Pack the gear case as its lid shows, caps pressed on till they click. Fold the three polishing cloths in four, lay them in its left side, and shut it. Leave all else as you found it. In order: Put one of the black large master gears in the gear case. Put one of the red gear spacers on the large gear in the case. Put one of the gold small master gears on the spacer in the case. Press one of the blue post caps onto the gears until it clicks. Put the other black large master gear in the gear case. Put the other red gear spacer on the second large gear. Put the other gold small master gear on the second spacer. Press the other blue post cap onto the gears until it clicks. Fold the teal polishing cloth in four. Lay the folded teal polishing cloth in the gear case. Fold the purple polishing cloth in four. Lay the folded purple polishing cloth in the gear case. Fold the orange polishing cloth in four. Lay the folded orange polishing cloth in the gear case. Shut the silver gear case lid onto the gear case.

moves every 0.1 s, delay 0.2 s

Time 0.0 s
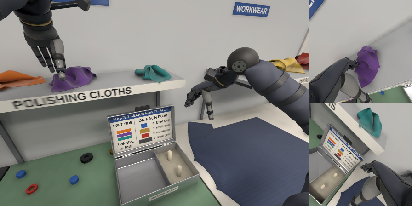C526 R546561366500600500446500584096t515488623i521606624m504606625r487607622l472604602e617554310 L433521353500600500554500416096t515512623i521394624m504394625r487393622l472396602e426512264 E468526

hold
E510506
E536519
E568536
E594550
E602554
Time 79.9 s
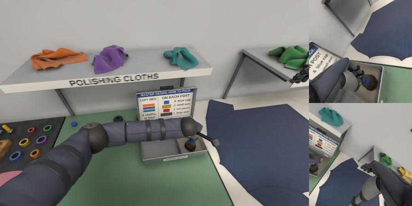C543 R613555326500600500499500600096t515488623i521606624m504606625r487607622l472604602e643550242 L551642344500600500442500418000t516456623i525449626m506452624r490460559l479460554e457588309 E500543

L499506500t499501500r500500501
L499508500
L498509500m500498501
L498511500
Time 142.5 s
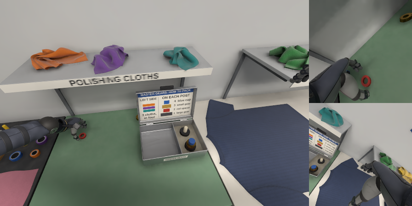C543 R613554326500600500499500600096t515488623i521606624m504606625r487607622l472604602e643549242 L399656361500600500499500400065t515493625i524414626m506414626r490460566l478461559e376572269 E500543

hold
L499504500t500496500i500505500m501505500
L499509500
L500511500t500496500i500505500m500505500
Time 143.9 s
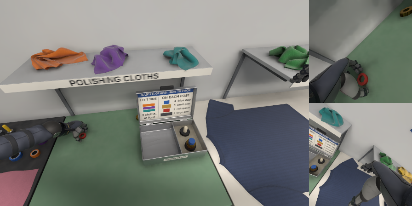C543 R613554326500600500499500600096t515488623i521606624m504606625r487607622l472604602e643549242 L399663361500600500499500400051t515486625i524420626m506420625r490460566l478461559e378575271 E500543

Lt500495500i500505500m500505500
Li500506500m500505500
Lt500495500i500506500m500505500
Lt500495500i500506500m500505500
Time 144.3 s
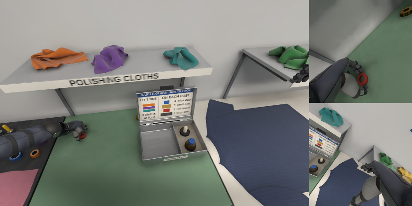C543 R613554326500600500499500600096t515488623i521606624m504606625r487607622l472604602e643549242 L399663361500600500499500400042t515482625i524425626m506425625r490460566l478461559e378575271 E500543

Lt500495500i500506500m500505500
Lt500498500i500502500m500501500
Lt500492498i499503499m500502499
Lt501486497i499505498m500504498r500500497l501500497
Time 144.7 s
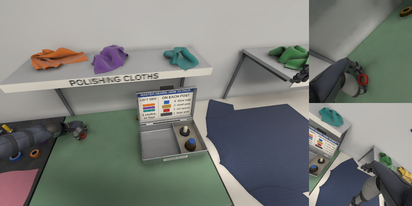C543 R613554326500600500499500600096t515488623i521606624m504606625r487607622l472604602e643549242 L399663361500600500499500400033t515479625i524431626m506431625r490460566l478461559e378575271 E500543

L500501500t501483496i499507498m500506498
Lt501485497r500500497
Li499509498m500507498r500500497l501500498
Ll501499498
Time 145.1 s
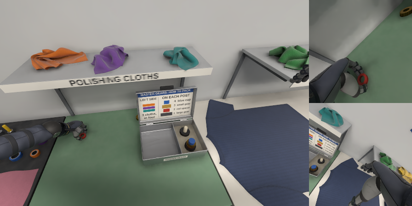C543 R613554326500600500499500600096t515488623i521606624m504606625r487607622l472604602e643549242 L399663361500600500499500400031t515477624i524432625m506431625r490460563l479461557e378575271 E500543

Lr500500497l500500498
Lr500499497l500500498
L500499500
L501493500i499508498r500499498l500499498
L502485499
L505481498
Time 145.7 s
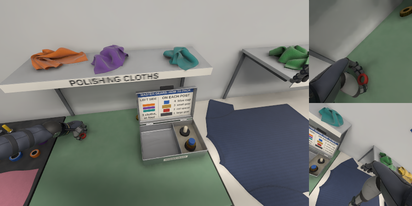C543 R613554326500600500499500600096t515488623i521606624m504606625r487607622l472604602e643549242 L399663361500600499499499400030t515477625i524432625m507431625r490460558l479460553e378575271 E500543

L509481495501502500500t501485496r500499499l500499499
L516481490500504500500
L524481484500504500500
L534482479500505500500r499499499e494491491
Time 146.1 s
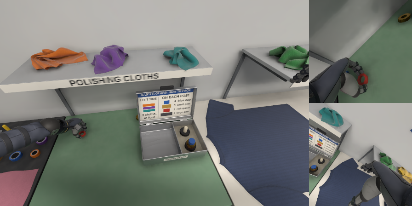C543 R613554326500600500499500600096t515488623i521606624m504606625r487607622l472604602e643549242 L401657361500600500499500400030t515477625i524432625m507431625r490459557l478459552e376572268 E500543

L541484475500506500500e496493494
L544486477500506500500e498497497
L546488481499506500500
L545489487499506500500
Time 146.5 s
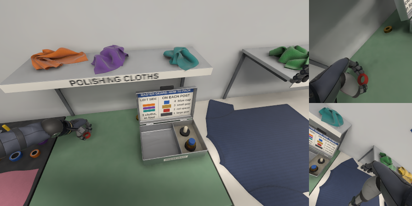C543 R613555326500600500499500600096t515488623i521606624m504606625r487607622l472604602e643550242 L415648352500600501491501400030t515477624i524432625m507431625r490458556l478458551e373568264 E500543

L543490491499506500500
L543491492500506500500
L545491494500506499500
L547492494499506499500e515507524
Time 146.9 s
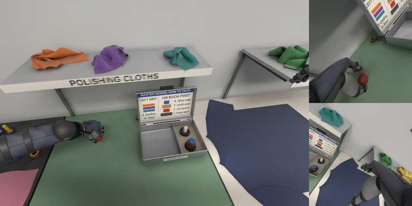C543 R613555326500600500499500600096t515488623i521606624m504606625r487607622l472604602e643550242 L435643346500600500482500402030t515477624i524432625m507431625r490458556l478458551e375570268 E500543

L548492496500506500500
L548493497500507500500
L548494498500506500500
L548494500500506500500
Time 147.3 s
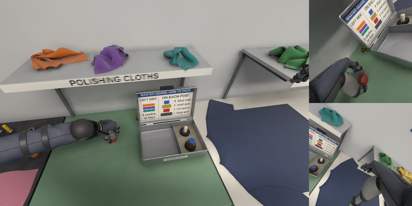C543 R613554326500600500499500600096t515488623i521606624m504606625r487607622l472604602e643549242 L453640343500600500474500403030t515477624i524432625m507431625r490458556l478458551e381574278 E500543

L548495502500506500500e530507529
Re500501501 L547496504500506500500t502485497m499507498r500499500l500500499e532505528
L547497505500506500500e533506526
L545498507500506500500e535506524
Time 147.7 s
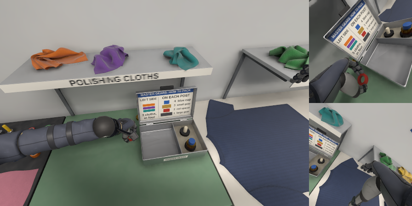C543 R613555326500600500499500600096t515488623i521606624m504606625r487607622l472604602e643550242 L477637344500600500464500407030t515477624i524432625m507431625r490458556l478458551e393579290 E500543

L545498510501506500500e536504523
L545498513501506500500
L544498515500506499500
L544498517500506499500
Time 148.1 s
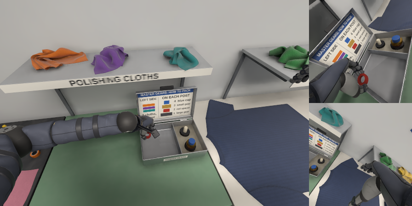C543 R613554326500600500499500600096t515488623i521606624m504606625r487607622l472604602e643549241 L497636347500600500456500410030t516477624i524432625m506432625r490457556l478458551e408581301 E500543

L543499517500506500500
L541500516501505500500e540497512
L538501516501504500500e538497509
L534503516e536499506
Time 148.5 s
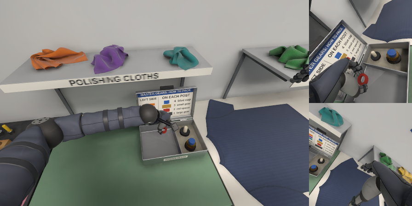C543 R613554326500600500499500600096t515488623i521606624m504606625r487607622l472604602e643548241 L516635354500600499447499415030t516477624i524432625m506432625r490457556l478458551e426581309 E500543

L531505516501502499500e534500504
L528506513
L525506510500501499500
L522507506500501500500
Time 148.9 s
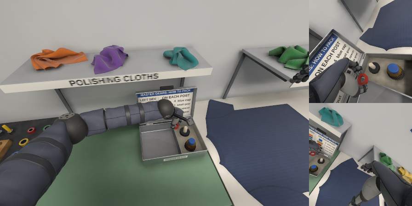C543 R613555326500600500499500600096t515488623i521606624m504606625r487607622l472604602e643549242 L530636361500600500444499417030t516477624i524432625m506432625r490457556l478458551e443581312 E500543

L519507504
L515507503
L512507502
L509506502
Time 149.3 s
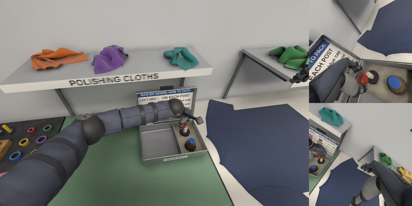C543 R613555326500600500499500600096t515488623i521606624m504606625r487607622l472604602e643549242 L542640365500600499442499418030t516477624i524432625m506432625r490457556l478458551e455581312 E500543

L507504501
L504502500
hold
hold
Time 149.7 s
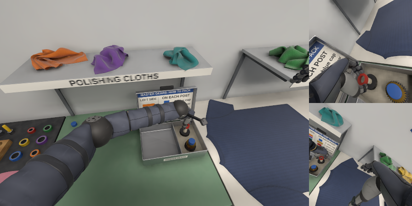C543 R613555326500600500499500600096t515488623i521606624m504606625r487607622l472604602e643549242 L546643366500600500442500418030t516477624i524432625m506432625r490457556l478458551e460582311 E500543

L499500500t500485497
hold
hold
L500501500
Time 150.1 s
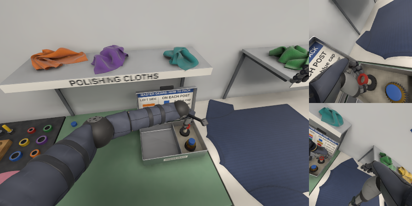C543 R613555326500600500499500600096t515488623i521606624m504606625r487607622l472604602e643549242 L547643366500600500442500418030t516477624i524432625m506432625r490457556l478458551e461583311 E500543

L500503500
L500504500
L500505500
L500505500
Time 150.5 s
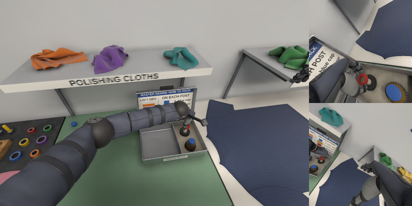C543 R613555326500600500499500600096t515488623i521606624m504606625r487607622l472604602e643549242 L547644366500600500442500418030t515477624i524432625m506432625r490457556l478458551e461583311 E500543

L500504500
L499503500
L499503500
hold
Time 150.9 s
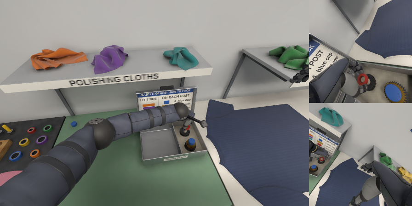C543 R613555326500600500499500600096t515488623i521606624m504606625r487607622l472604602e643549242 L547646366500600500442500418030t515477624i524432625m506432625r490457556l478458551e462584310 E500543

L500502499
L500501499
Li498509498m501508497
L500501500
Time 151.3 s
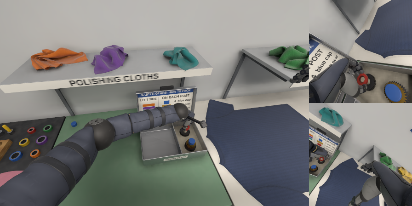C543 R613555326500600500499500600096t515488623i521606624m504606625r487607622l472604602e643549242 L547646366500600500442500418030t515477624i524432625m506431625r490457556l478458551e462584310 E500543

L500504500
L500507499
L500508499
L500509499
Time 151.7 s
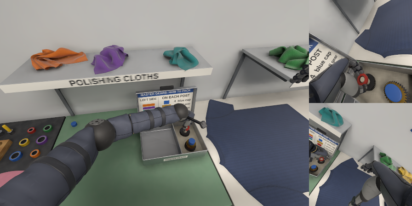C543 R613555326500600500499500600096t515488623i521606624m504606625r487607622l472604602e643549242 L547647366500600500442500418030t515477625i524432625m507432625r490457556l478458551e462585310 E500543

L500509499
L500508499
L500507499
L500506499
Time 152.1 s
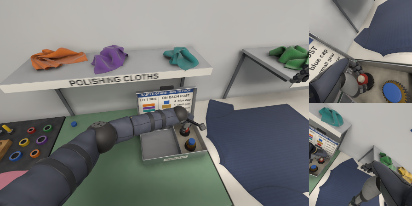C543 R613555326500600500499500600096t515488623i521606624m504606625r487607622l472604602e643549242 L547651366500600500442500418030t514477625i524432625m507431625r490457556l478458551e463586308 E500543

Lt503485497m500507498
hold
hold
Lt501492499i499504499m500504499
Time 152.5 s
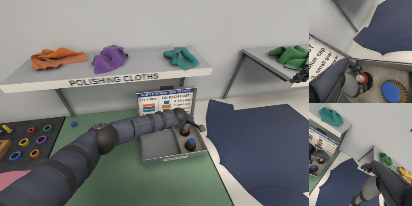C543 R613555326500600500499500600096t515488623i521606624m504606625r487607622l472604602e643549242 L547653366500600500442500418030t515477625i524432626m507431625r490457556l478458551e464587308 E500543

Lt499500500i500501500m500501500
Lt500502500i500499500m500499500
Lt500503500i500497500m500497500
Lt500503500i500496500m500496500
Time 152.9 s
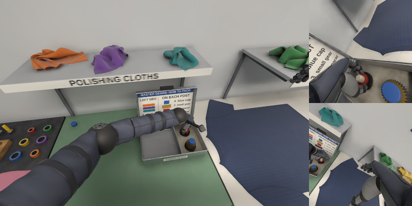C543 R613555326500600500499500600096t515488623i521606624m504606625r487607622l472604602e643549242 L547653366500600500442500418032t514478625i524431626m507430625r490457556l478458551e464587308 E500543

Lt500507500i500491500m500492500r500501502l500501501
L499500500i500492500m500493500r500500504l501502505
Lt501504500r500501504l501501504
Lr500503504l501502504
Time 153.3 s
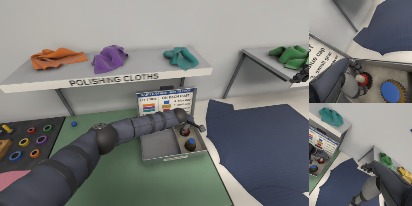C543 R613555326500600500499500600096t515488623i521606624m504606625r487607622l472604602e643549242 L547653366500600500442500418045t514484625i524424626m507424625r490458557l478459551e464587308 E500543

Lr500503504l501501504
Lr500501505
Ll500499503
Lr500500502l500500502
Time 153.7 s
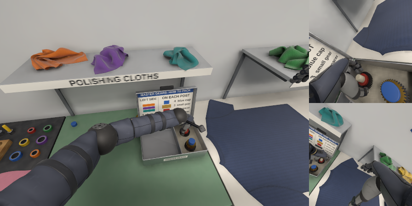C543 R613555326500600500499500600096t515488623i521606624m504606625r487607622l472604602e643549242 L547653366500600500442500418050t515486625i524421626m507421625r490460563l479461557e463588308 E500543

Lr500500501l500500501
hold
L500495500t500504500i500495500m500495500
L500487500e496491505
L500480500
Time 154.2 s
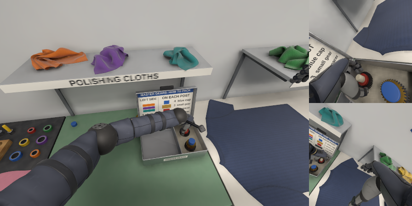C543 R613555326500600500499500600096t515488623i521606624m504606625r487607622l472604602e643549242 L547653366500600500442500418050t515486625i524421626m507421625r490460566l478461559e463587308 E500543

L500475500
L496474498
L490475496
L478481491500499500500
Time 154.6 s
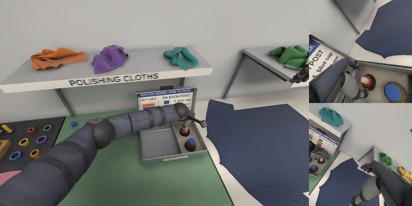C543 R613555326500600500499500600096t515488623i521606624m504606625r487607622l472604602e643549242 L547645366500600500442500418059t515490625i524416626m507416625r490460566l478461559e461583310 E500543

L464486486500498500500
L456493483e450499500
L455498481499499500500e451499497
L456500481499499500500e453500493
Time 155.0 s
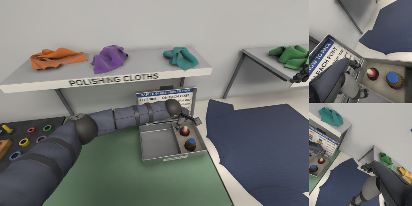C543 R613555326500600500499500600096t515488623i521606624m504606625r487607622l472604602e643549242 L535636361500600501444501417059t515490625i524416626m507416625r490460566l479461559e448581312 E500543

L456501481499499500500e454501490
L456501482499499500500e455501487
L456501483e457499485
L455500485499499500500e458496483
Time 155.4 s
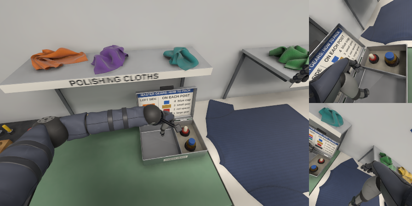C543 R613555326500600500499500600096t515488623i521606624m504606625r487607622l472604602e643549242 L516636353500600501445501416059t515490625i524416626m507416625r490460566l479461559e427581309 E500543

L455501487e459495481
L455502490e461493480
L454503494500501501500
L452504498500502501500
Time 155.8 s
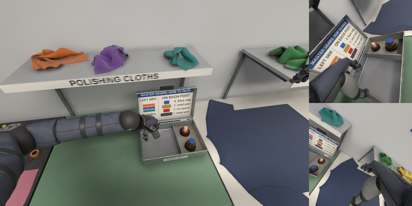C543 R613555326500600500499500600096t515488623i521606624m504606625r487607622l472604602e643550242 L497636346501600500446501416059t515490625i524416626m507416625r490460566l479461559e408580301 E500543

L452506502
L454507505499502500500
L459508508
L465508510500502500500e484489486
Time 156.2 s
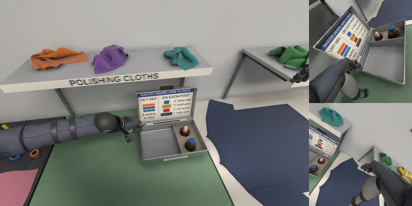C543 R613554326500600500499500600096t515488623i521606624m504606625r487607622l472604602e643549242 L478638346500600501445500417059t515490625i524416626m507416625r490460566l479461559e393576291 E500543

L471507510500503500500
L475506513500503500500
L479507516500503500500
L482506518500504500500
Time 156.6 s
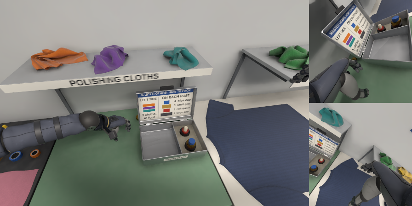C543 R613555326500600500499500600096t515488623i521606624m504606625r487607622l472604602e643549242 L461641350500600500441500419059t515490625i524416626m507416625r490460566l479461559e385572284 E500543

L485505518500504500500
L488504517500503500500
L491504515500502500500
L494503510
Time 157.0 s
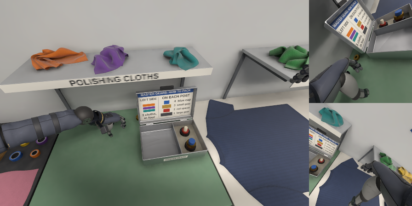C543 R613555326500600500499500600096t515488623i521606624m504606625r487607622l472604602e643549242 L454644357500600500437500422059t515490625i524416626m507416625r490460566l479461559e385571284 E500543

L497501505
hold
hold
hold
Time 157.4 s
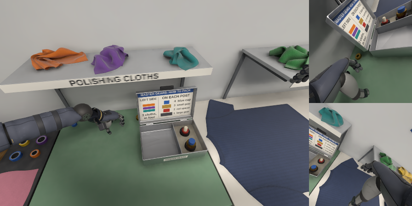C543 R613555326500600500499500600096t515488623i521606624m504606625r487607622l472604602e643549242 L451645361500600500436500423059t515490625i524416626m507416625r490460566l479461559e386571286 E500543

R500501500 L500499499
R500503500e500503500 Le499500500
R500506500e500505499 Le499502500
R500509500e500509499 Le498505500
R500512500e500512500 Le498507499
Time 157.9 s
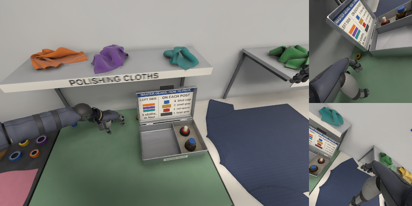C543 R613555326500600500499500600096t515488623i521606624m504606625r487607622l472604602e643549242 L451644361500600500436500423059t515490625i524416626m507416625r490460566l479461559e386570285 E500543

R500515500e500515499 Le497509499
R500517499e500517499 Le497510499
R500518499e500518499 Le497511499
R500519500e500519500 Le497512499
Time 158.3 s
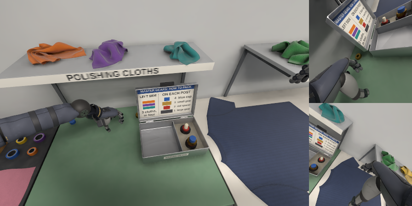C543 R613555327500600500499500600096t515488623i521606624m504606625r487607622l472604602e643550242 L451639361500600500436500423059t515490625i524416626m507416625r490460566l479461559e385568285 E500543

R500520500e500522502 L500499500e498512499
R500520500e500524502 Le498512499
R500520500e500523502 Le498512499
R500519500e500521501 L500500500e498511499
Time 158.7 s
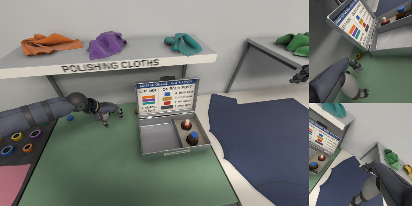C543 R613555326500600500499500600096t515488623i521606624m504606625r487607622l472604602e643549242 L451629361500600500436500423059t515490625i524416626m507416625r490460566l479461559e384564284 E500543

R499517499e500515498 Le498511500
R499515499e500510496 Le499511500
R500512500e500509497 Le499509500
R500509500e500508499 L500500500e500506500
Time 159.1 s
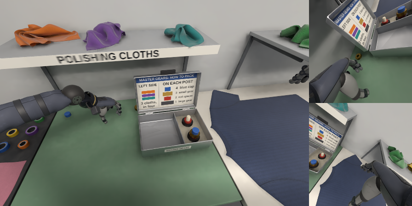C543 R612555326500600500499500600096t515488623i521606624m504606625r487607622l472604602e643551242 L451622361500600500436500423059t515490625i524416626m507416625r490460566l479461559e383562284 E500543

R500506500e500506500 Le500504500
Re500504500
hold
hold
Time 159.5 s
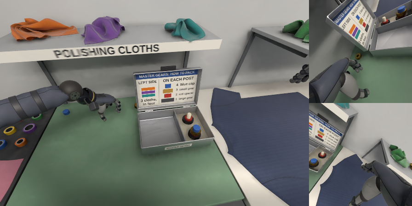C543 R612555326500600500499500600096t515488623i521606624m504606625r487607622l472604602e643549242 L451617361500600500436500423059t515490625i524416626m507416625r490460566l479461559e382560284 E500543

hold
L500502509500503500500
L499504518500505500500
L499506525500506500500
L501508528500508501500
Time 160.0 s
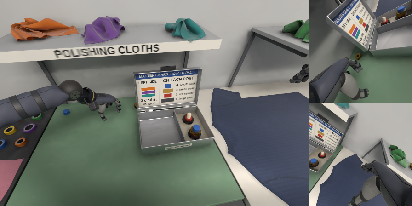C543 R612555326500600500499500600096t515488623i521606624m504606625r487607622l472604602e643549242 L451618362500600500435500424059t515490625i524416626m507416625r490460566l479461559e383560285 E500543

L503507529501509501500
L506506529501509500500
L508507527500509500500
L509507524500508500500
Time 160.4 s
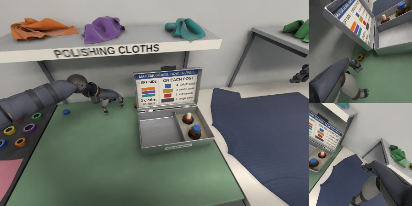C543 R612555326500600500499500600096t515488623i521606624m504606625r487607622l472604602e643549242 L451620374500600500426500433059t515490625i524416626m507416625r490460566l479461559e390563293 E500543

L511506521501507500500
L513505518501507501500
L517505516500505501500
L521504516500503500500
